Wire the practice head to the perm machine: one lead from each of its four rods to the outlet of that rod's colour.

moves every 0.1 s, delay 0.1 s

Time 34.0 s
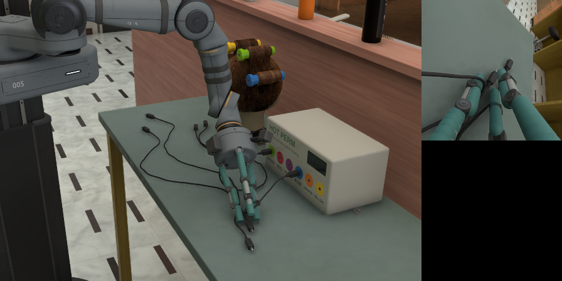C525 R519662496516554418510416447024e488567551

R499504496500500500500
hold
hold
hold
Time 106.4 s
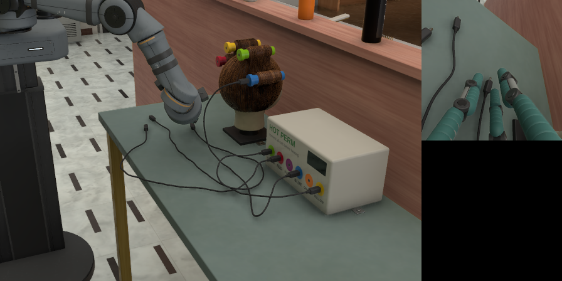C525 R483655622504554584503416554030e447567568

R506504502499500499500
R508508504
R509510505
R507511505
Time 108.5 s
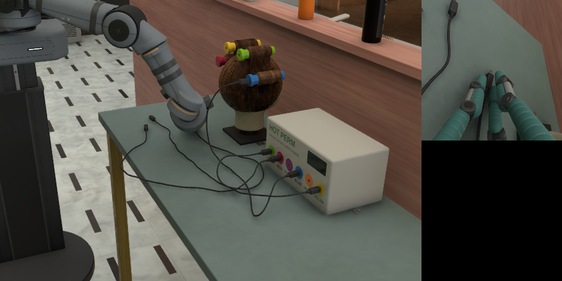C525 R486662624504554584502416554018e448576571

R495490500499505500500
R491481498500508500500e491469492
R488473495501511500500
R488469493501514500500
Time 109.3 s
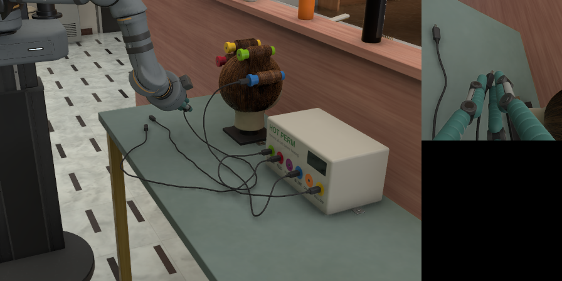C525 R481643619533555577521417551017e436545566

R502469484501516500500
R505469483501517500500
R507468482501518500500
R509468481501518500500
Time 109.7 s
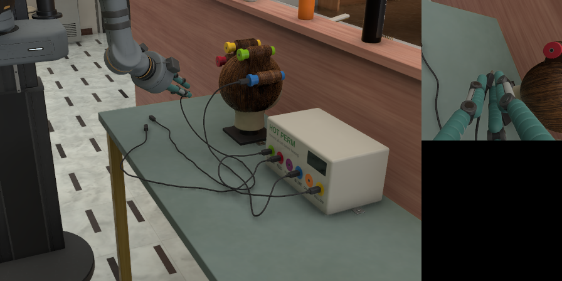C525 R482629612552554566533416544017e427530566

R510470481501517500500
R512471482500517500500
R514472482500517500500
R516473482500517500500
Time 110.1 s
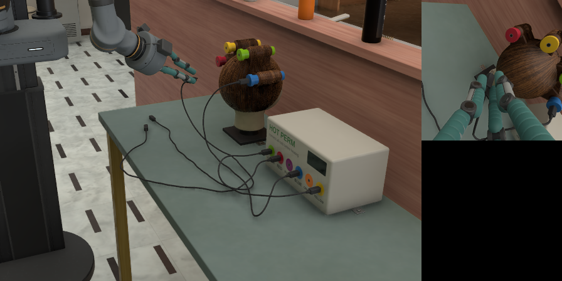C525 R487614603569554548544416532017e419518569

R518474482500517499500
R520475483500517499500
R522476485500517500500
R525479490500516500500
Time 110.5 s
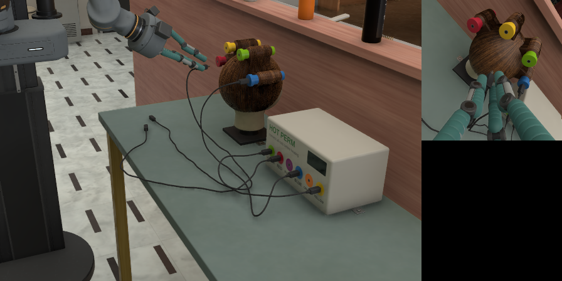C525 R495603595579554529550416519017e413510574

R526483494500515499500
R522489497500511499500
R516494500500506500500
R509497500500503500500
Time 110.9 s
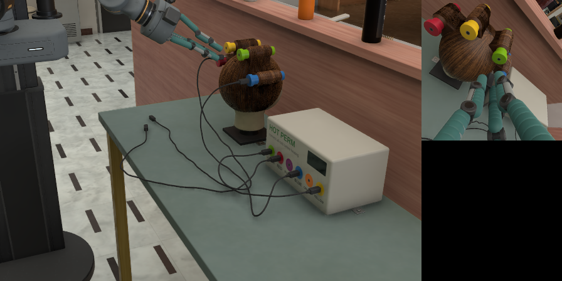C525 R504598593583554517552416511016e414507580

hold
hold
hold
hold
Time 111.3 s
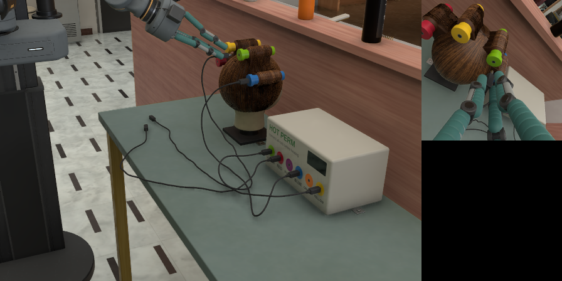C525 R505598593583554515553416510016e414507580

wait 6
R503500502500497500500
R506501503500494500500
R509501504500493500500
R512500505500494499500
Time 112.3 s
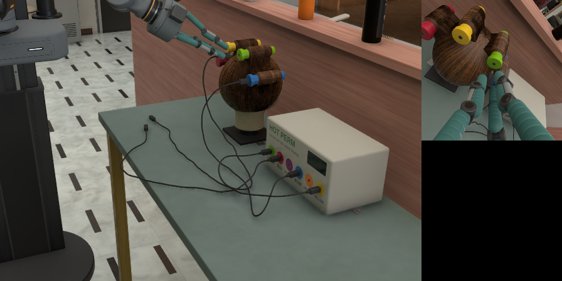C525 R507598594582554520552416513016e416509578

R512500505
R511500505
R510499507500499499500
R510497508500499498500
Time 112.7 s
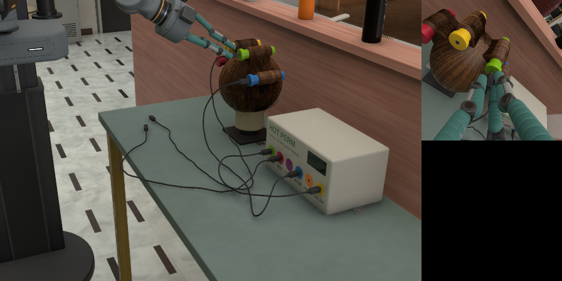C525 R512598596581553523551415515016e419510579

R510497508500499497500
R509497508
R509497508501498497500
hold
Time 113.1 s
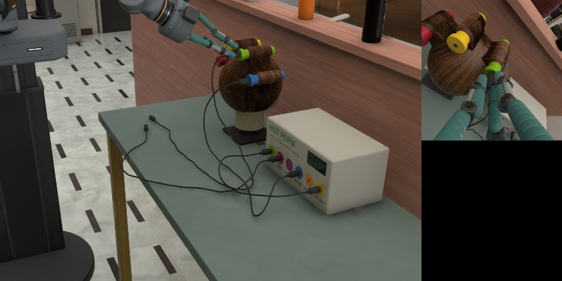C525 R513598596581553524551415516016e420511579

hold
R509496508
hold
hold
R505498504500500499500
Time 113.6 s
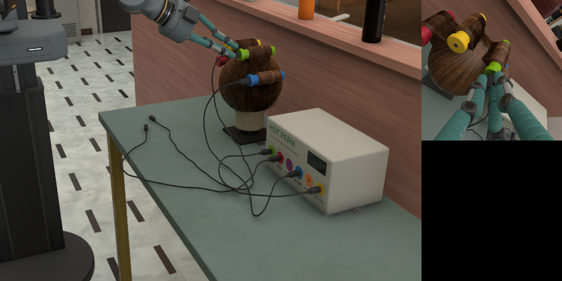C525 R513598596581553524551415516016e419511579

R502499501500501500500
R500499500
R499499499
hold
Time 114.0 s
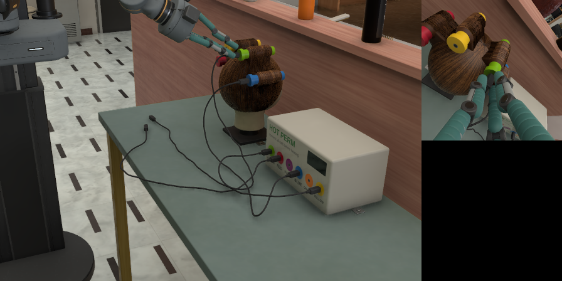C525 R512598596581553524551415515016e419511579

hold
R498499499
R499499499500501500514
R500499500
R501499500500500500500
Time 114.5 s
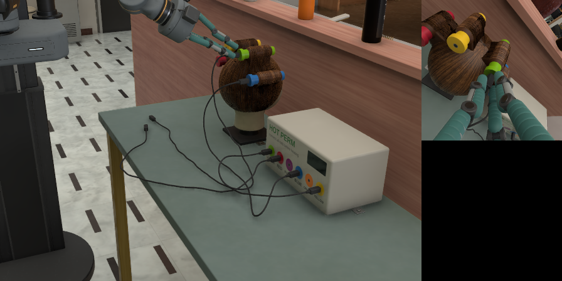C525 R512598596581553523551415515019e419510579

hold
hold
hold
hold
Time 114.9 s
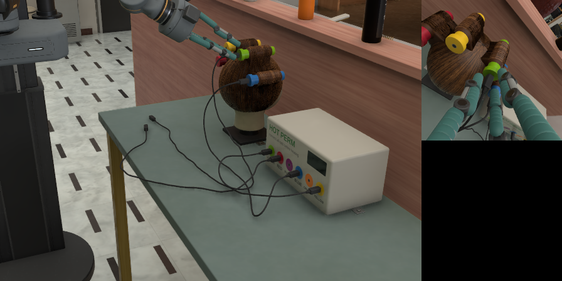C525 R513598596581553523551415515030e419511579

hold
hold
R494499500500499500497
R488497499500497500500
R480496499500492500500
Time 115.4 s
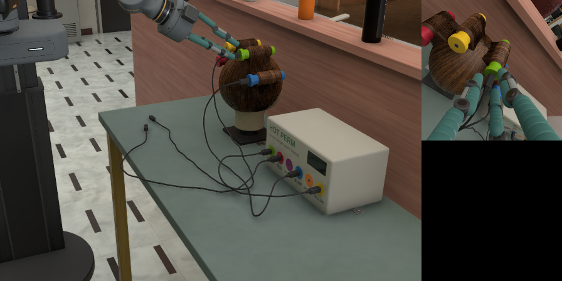C525 R510598596581553525551415516027e417510578

R475497501500488500500
R473503504500484500500
R474509508500482500500
R476514509500482501500
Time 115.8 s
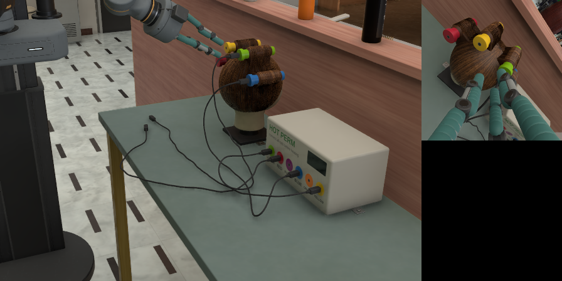C525 R498599599573553543545415529027e414509571

R477516511500481501500
R479518511500481500500
R480519512501482500500
R481520513500482501500
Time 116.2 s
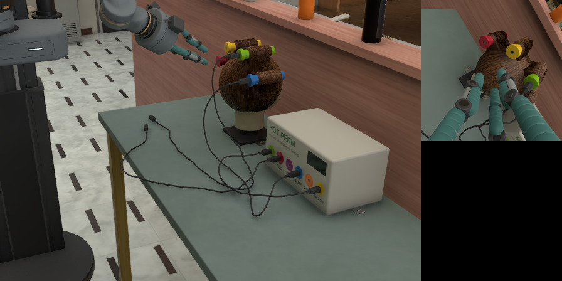C525 R489607604558553561536415539027e418515565

R482521513500482501500
R482522513500481500500
R483522513500481500500
R484523513500481500500
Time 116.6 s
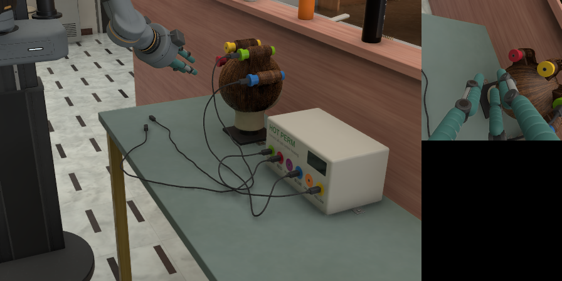C525 R483615609541554574525416547027e425524562

R484523514500481500500
R485523513499482501500
R486523513499482500500
R486523513500482500500
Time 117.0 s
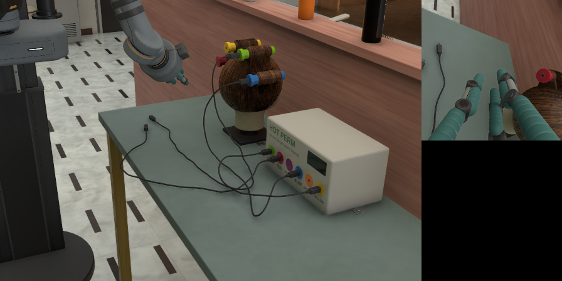C525 R475626616516554583509416553027e434535562

R487523512500482500500
R487523512499482500500
R487524513499482500500
R487524513499482500500
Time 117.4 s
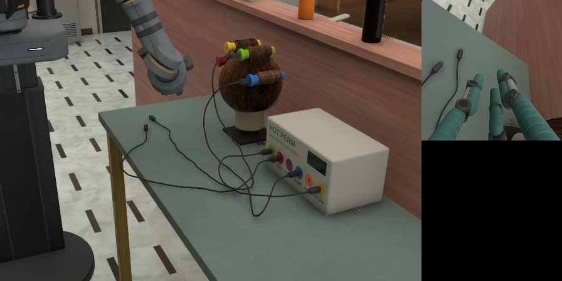C525 R470635620495554584496416554027e442547566

R488524512500482500500
R488524512500482500500
R488525513499482500500
R489525513499483500500
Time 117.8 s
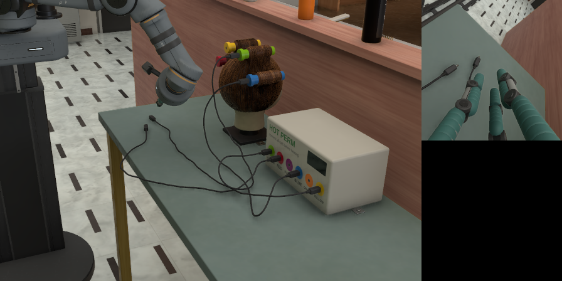C525 R465646626472554579482416551027e449560574

R491523512499485500500
R493518508499489500500
R495512505500494500500
R498506503
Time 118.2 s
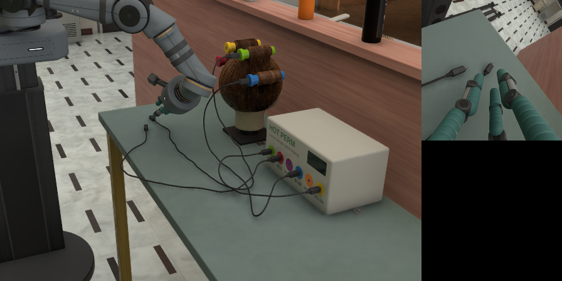C525 R462654630458554573473416547027e452571581

R500502501
hold
hold
R498503504e496501501
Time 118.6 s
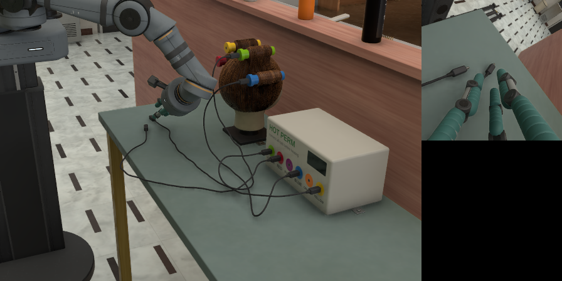C525 R462654630459554573473416547027e452572582

R495506509
R491510515499500500500
R489513519
R489513519
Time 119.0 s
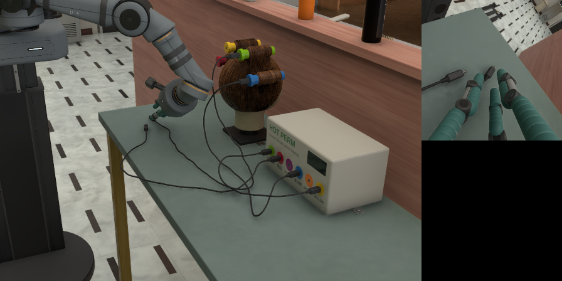C525 R458658636459555573473416548027e452573585

R491512516
R494508511
R497505506500501499473
R499503503
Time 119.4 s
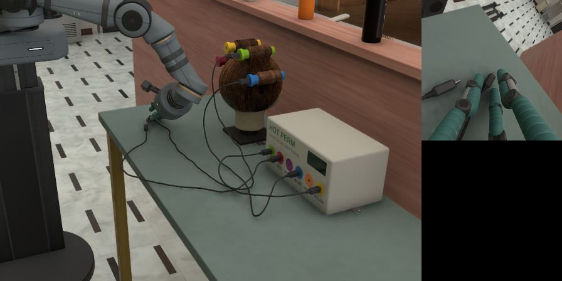C525 R456662641459555573473417548026e451574588

R499504502500500500500
hold
hold
hold
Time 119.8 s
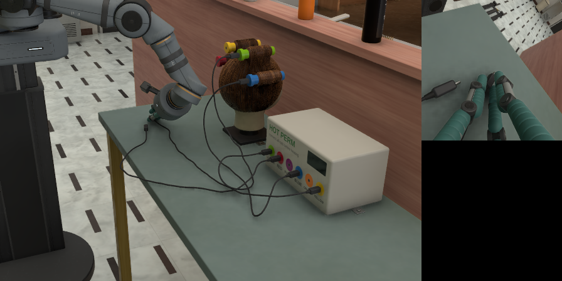C525 R455663641459555573473416548016e451574588

hold
hold
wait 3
R501496501500502500500
R501489501500505500500
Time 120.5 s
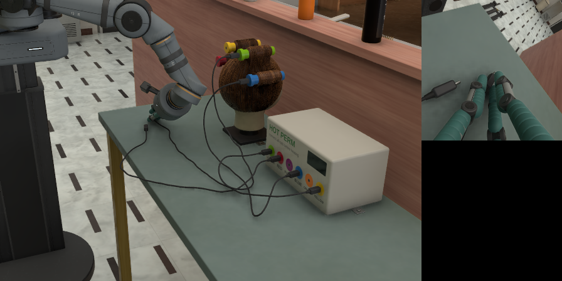C525 R456662641460555573474417548015e451574588

R502479498500509500500
R504472496500514500500
R506469494501517500500
R507470493501517501500
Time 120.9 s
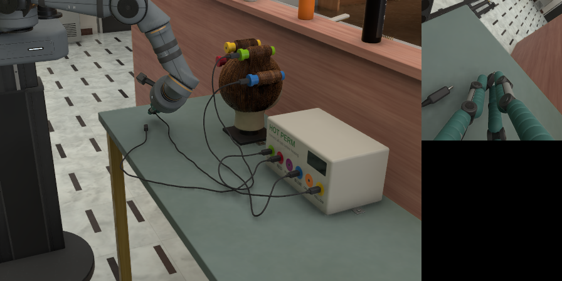C525 R457651640476556579483417553015e447559582

R508471492501517501500e481469483
R509472491501517500500e480469485
R510472489501518500500e481469485
R510472489501518501500
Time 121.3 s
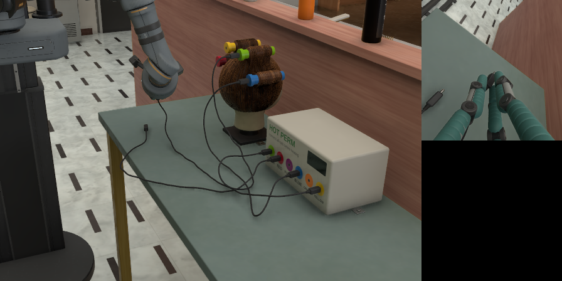C525 R461639636498555583498417555015e439545576

R513472487500518500500
R512475487500518500500
R513474486501518500500
R514475486501518500500
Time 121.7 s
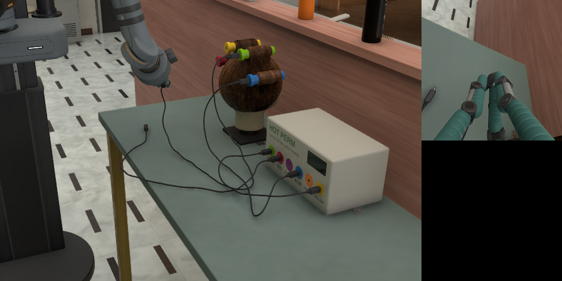C525 R466629631518555581511417554015e430532572

R515476485501517500500
R515477486500517500500
R516478486500517500500
R516478486500517499500
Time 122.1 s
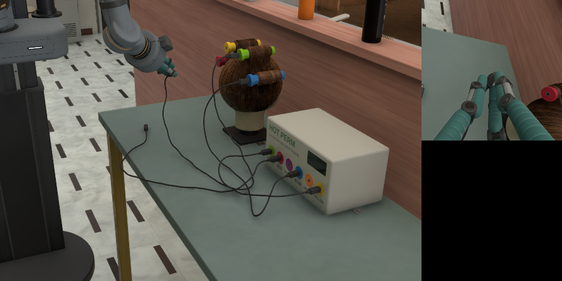C525 R472618624539555574525417549015e422522572

R517478485500517499500
R518478485500518500500
R519479485501518500500e478484506
R520480486500518500500e480485509
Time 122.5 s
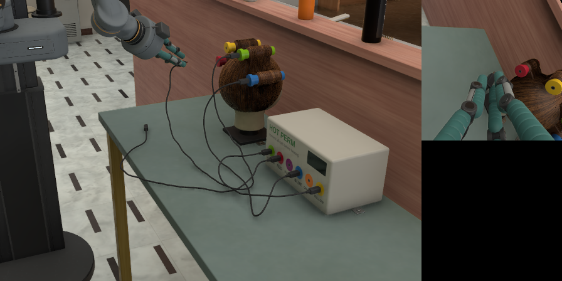C525 R479609618557555561537416541015e413514574

R521480487500518499500
R524482489500518499500
R526485492500517500500
R526487495500515500500
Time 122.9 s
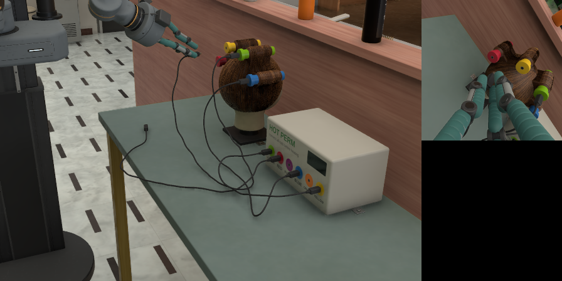C525 R490600611573554542547416528015e408509579

R521491499500510500500
R514496501500506499500
R508498501500503499500
hold
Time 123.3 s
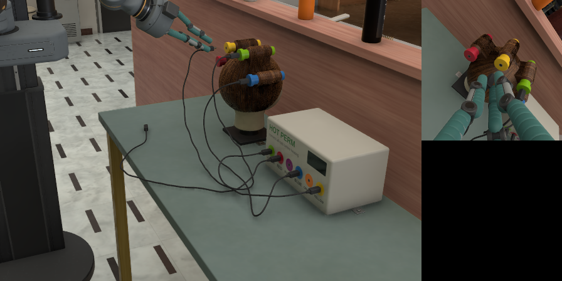C525 R497598611577554534549416522015e409508582

hold
hold
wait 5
R503501501
R506501502
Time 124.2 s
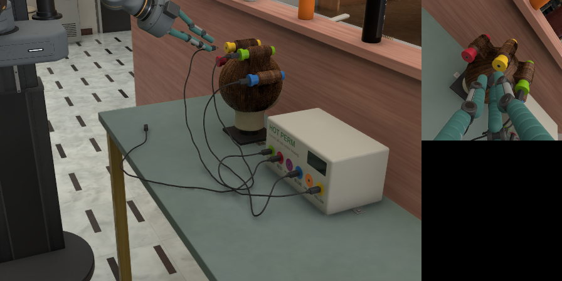C525 R497598611577554534549416522015e409508582

R510502503
R512502504500501501500
R512501505
R511500505
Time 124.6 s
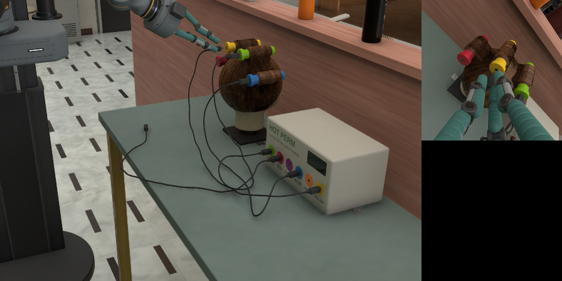C525 R502599613577555534550416522015e413510584

R510499506500500498500
R510498506
R510497507500499498500
R509497507501499498500
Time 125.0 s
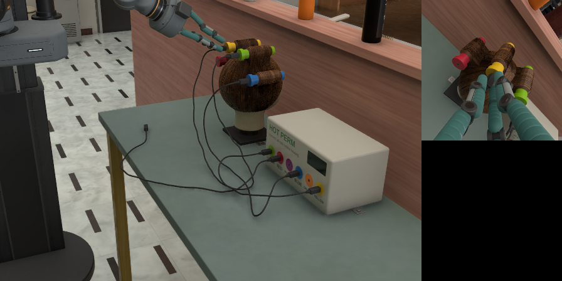C525 R505599614577555533550416522015e414511585

R509497507501499497500
hold
hold
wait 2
R505498504501499498500
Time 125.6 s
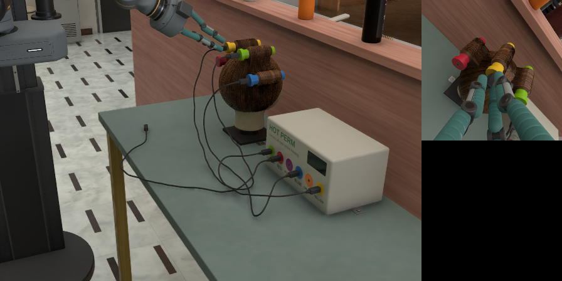C525 R505599614577555533550416522015e415511585

R501499501500500499500
R499500500500500500500
R498500499
hold
